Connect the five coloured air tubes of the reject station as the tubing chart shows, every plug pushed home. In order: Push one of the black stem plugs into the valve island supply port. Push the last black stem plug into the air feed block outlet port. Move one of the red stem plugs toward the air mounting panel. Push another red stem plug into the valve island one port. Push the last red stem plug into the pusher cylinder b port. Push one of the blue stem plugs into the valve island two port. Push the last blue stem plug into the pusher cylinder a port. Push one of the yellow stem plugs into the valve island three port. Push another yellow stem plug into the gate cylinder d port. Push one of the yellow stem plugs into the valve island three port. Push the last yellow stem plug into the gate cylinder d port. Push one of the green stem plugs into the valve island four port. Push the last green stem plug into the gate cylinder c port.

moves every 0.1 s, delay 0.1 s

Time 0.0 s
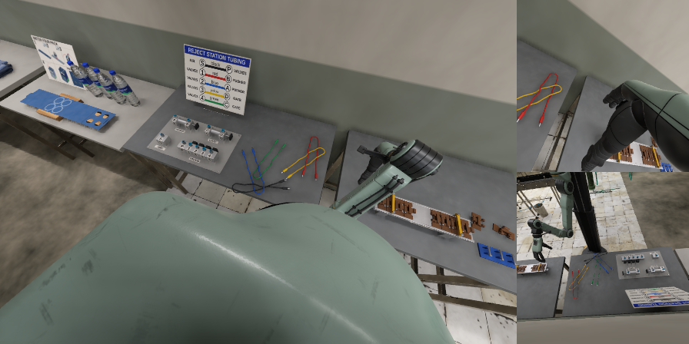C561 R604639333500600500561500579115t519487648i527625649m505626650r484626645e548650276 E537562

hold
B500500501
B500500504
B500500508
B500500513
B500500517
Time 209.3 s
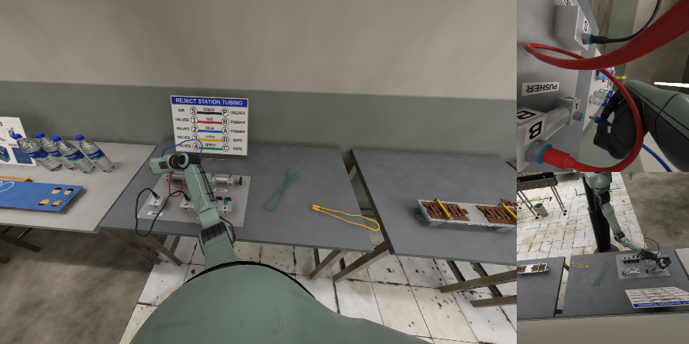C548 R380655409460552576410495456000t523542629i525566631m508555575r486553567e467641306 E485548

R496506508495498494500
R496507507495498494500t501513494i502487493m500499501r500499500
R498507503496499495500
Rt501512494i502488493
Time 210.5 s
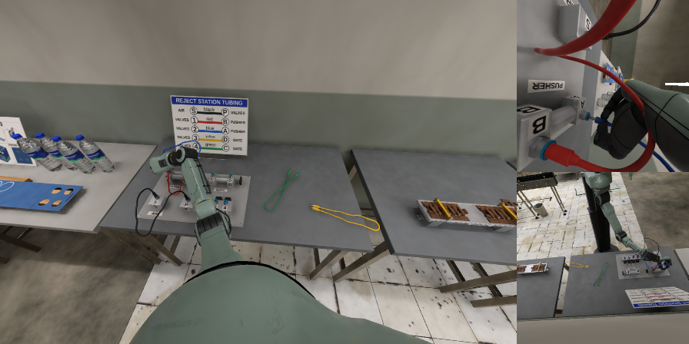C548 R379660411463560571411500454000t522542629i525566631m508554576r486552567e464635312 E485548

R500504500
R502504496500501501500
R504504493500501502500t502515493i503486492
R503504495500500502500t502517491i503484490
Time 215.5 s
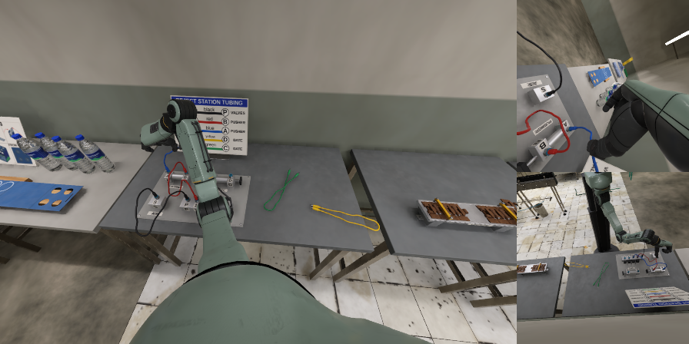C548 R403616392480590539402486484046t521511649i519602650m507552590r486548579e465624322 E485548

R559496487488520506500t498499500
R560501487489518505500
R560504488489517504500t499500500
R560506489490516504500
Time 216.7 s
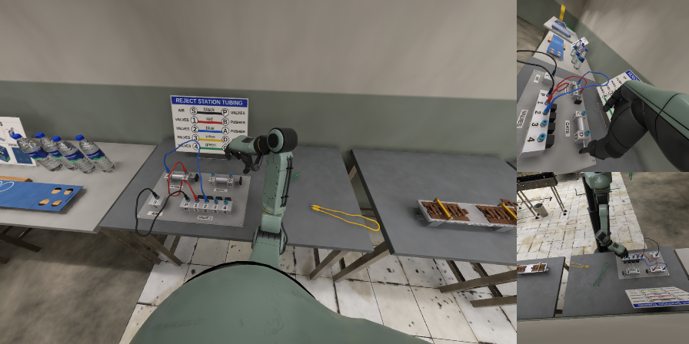C548 R483624377478596514426474562047t519510649i519602650m507552590r486548579e509646306 E485548

R559517494494513504500
R559518494494513503500
R558518493493512502500
R558520493493512502500
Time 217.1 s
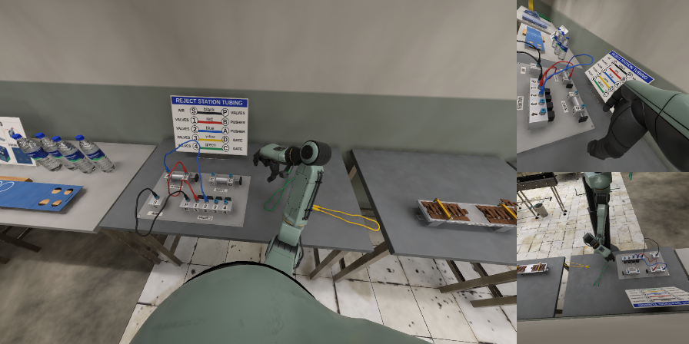C548 R509631374474596510441476577047t519510649i519602650m507552590r486548579e520649298 E485548

R558522493494512503500
R558523492493511502500
R556524491493511502500
R555525490492511502500
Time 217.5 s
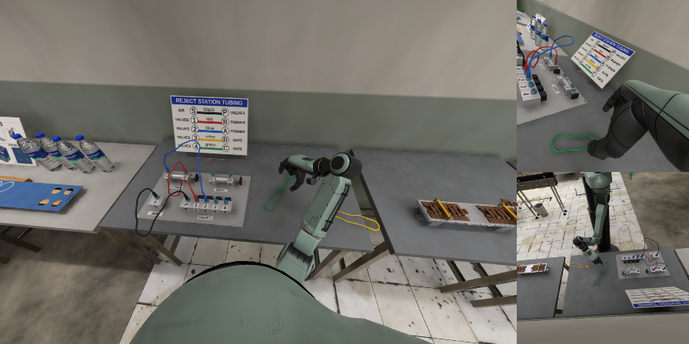C548 R534641370470595504457483589047t519510649i519602650m507552590r486548579e529649292 E485548

R555526489492510502500
R554527489492510502500
R554529489491511502500
R553529490492512502500
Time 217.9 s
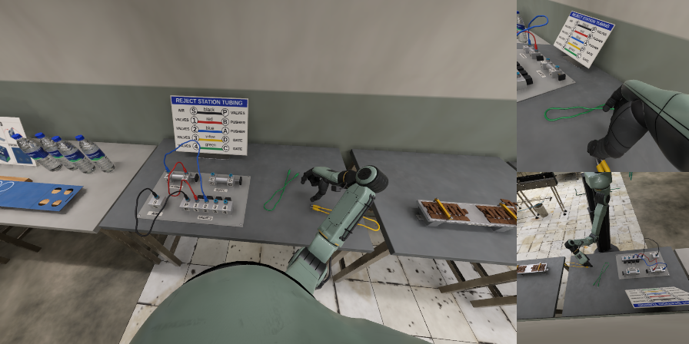C548 R558653364465594497473493596047t519510649i519602650m507552590r486548579e538648287 E485548

R552532492492513502500
R548534493492513502500
R534530495495509501500
R518524496498505500500
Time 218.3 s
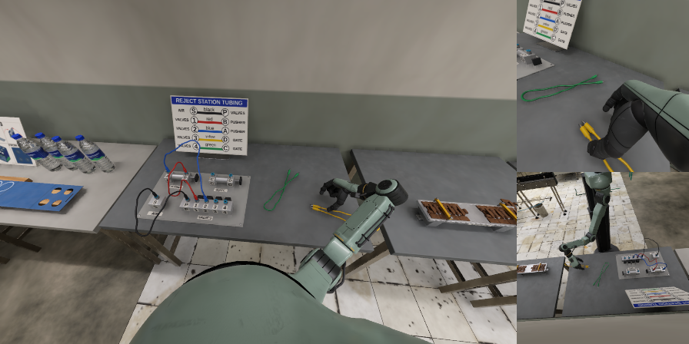C548 R580667360459591493491504600047t519510649i519602650m507552590r486548579e546645285 E485548

R506513498
R501504500
hold
hold
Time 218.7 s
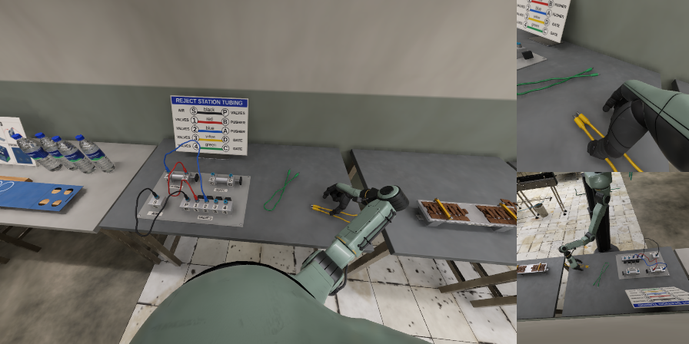C548 R583672360459591493494505600047t519510649i519602650m507552590r486548579e548644284 E485548

R489497495500501499500
R478495489
R472495486500501500500
R471497486499501500500
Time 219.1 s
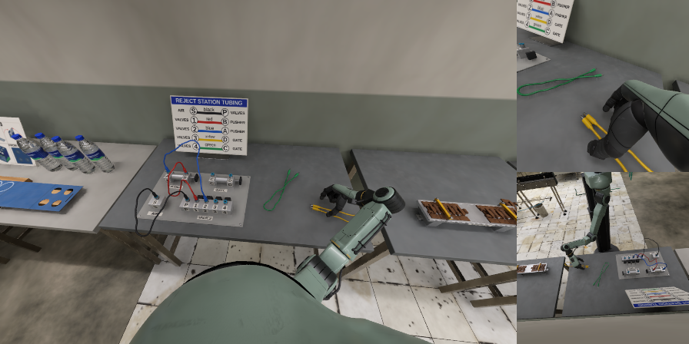C548 R577670357460592494495504600047t519510649i519602650m507552590r486548579e543648281 E485548

R473503486499502500500
R478509488500503501500
R487513492
R495513497
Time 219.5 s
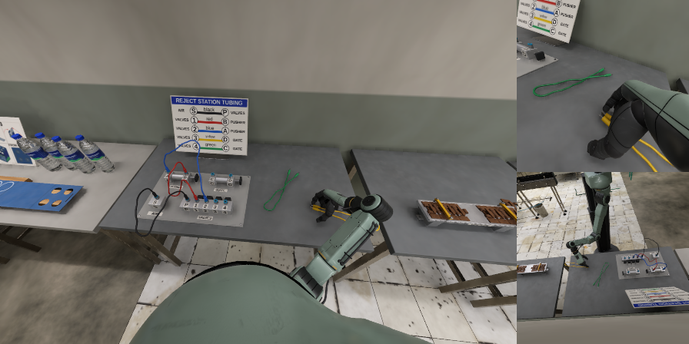C548 R566673351460592495499505600048t519510649i519602650m507552590r486548579e534655275 E485548

R499511500
R500509499
R496505489
R494501480
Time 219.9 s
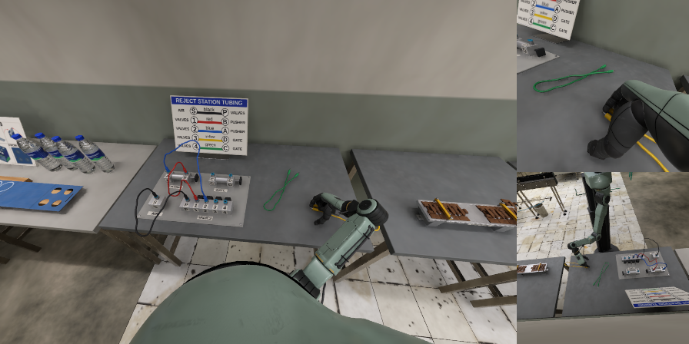C548 R565677350460591495498505600048t519510649i519602650m507552590r486548579e531656273 E485548

R500498488
R507497500
R513499503
R515502498
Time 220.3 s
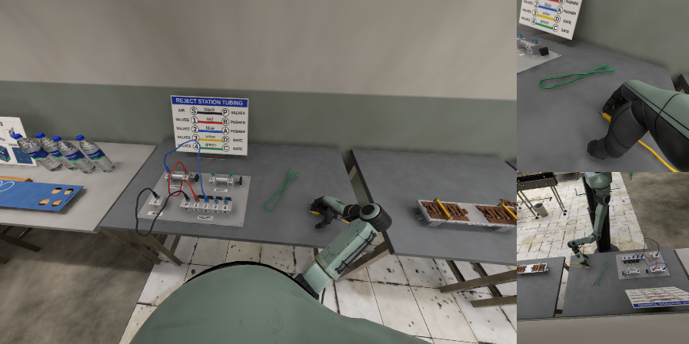C548 R566676346460591495498505600048t519510649i519602650m507552590r486548579e530657271 E485548

R507501489
R498500483
R496500488
hold
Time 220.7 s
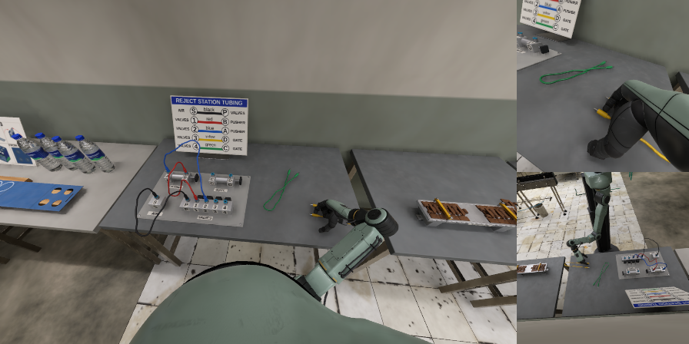C548 R568677341460591495499504600048t519510649i519602650m507552590r486548579e531657269 E485548

hold
hold
R499504499i500499499
R497507498502501500500t500503495i500495492
